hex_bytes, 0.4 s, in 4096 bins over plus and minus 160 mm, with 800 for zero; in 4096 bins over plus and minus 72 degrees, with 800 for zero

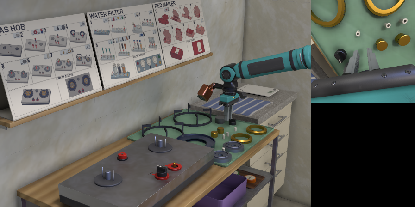R 351 764 2087, -1 100 -1, -61 -1 -80, 21. Camera 831, 0 31 95, 100 0 0

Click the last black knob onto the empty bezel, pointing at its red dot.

78C58084F800800800CFA
